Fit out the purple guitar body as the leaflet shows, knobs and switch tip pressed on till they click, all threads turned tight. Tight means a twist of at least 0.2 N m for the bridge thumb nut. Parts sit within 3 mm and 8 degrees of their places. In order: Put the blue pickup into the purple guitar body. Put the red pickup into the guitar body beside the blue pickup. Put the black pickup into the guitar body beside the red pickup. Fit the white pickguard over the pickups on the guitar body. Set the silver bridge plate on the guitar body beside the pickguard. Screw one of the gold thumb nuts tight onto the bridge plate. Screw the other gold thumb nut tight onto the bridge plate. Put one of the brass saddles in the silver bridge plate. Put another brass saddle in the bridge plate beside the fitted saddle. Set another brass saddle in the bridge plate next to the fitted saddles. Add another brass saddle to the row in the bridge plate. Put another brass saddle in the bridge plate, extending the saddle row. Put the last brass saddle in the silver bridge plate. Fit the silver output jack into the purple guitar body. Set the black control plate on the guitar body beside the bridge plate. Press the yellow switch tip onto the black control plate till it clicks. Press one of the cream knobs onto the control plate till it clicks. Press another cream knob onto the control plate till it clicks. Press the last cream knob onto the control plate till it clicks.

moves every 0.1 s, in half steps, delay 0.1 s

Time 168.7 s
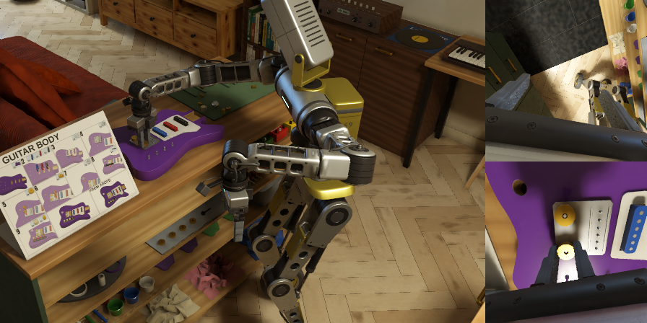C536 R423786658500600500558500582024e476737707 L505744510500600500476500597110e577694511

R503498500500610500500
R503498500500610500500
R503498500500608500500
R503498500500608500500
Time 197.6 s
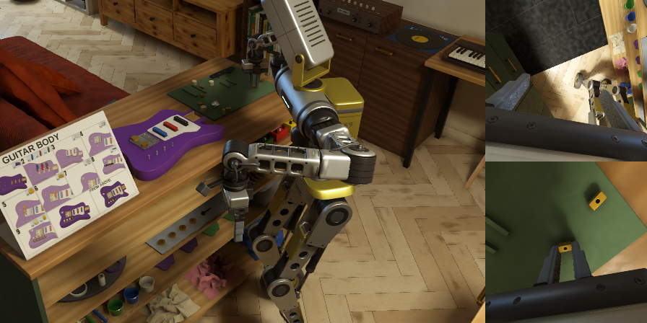C536 R524797794500600500598500521019e575708756 L505744510500600500476500597110e577694511

R493446490
R484440477500498500500
R465450453499492499500e506480492
R449462430499488499500e496486498
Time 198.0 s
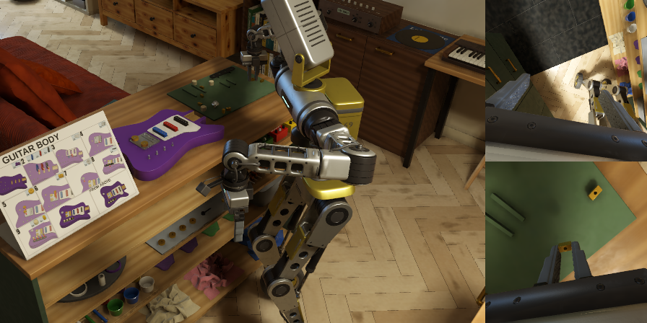C536 R521785790500600500597500522019e577703754 L505744510500600500476500597110e577694511

R438468421500488500500e486486502
R434472419499488501500e477490507
R427476423499488501500e464498514
R420480430500488500500e448504520
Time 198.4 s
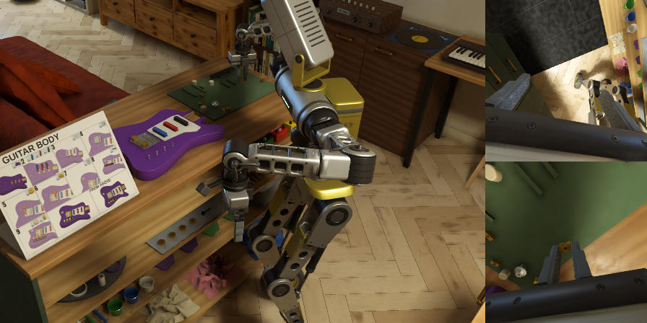C536 R507778773500600500595500531019e574700755 L505744510500600500476500597110e577694511

R417482433500486500500e440510523
R415484434500486500500e432518524
R420490430499488501500
R423494424499488501500
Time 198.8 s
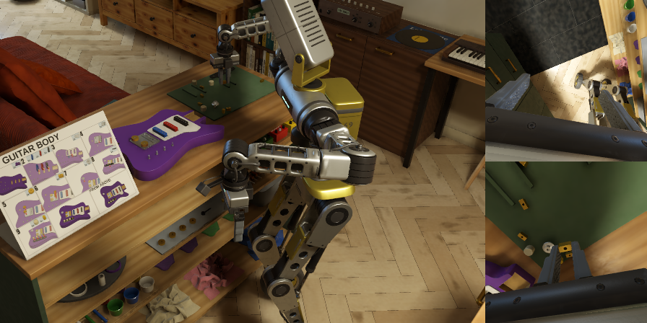C536 R489774758500600500591499541019e561702760 L505744510500600500476500597110e577694511

R427498420500488500500
R430500418500488500500
R435500414500486500500
R440500411500486500500
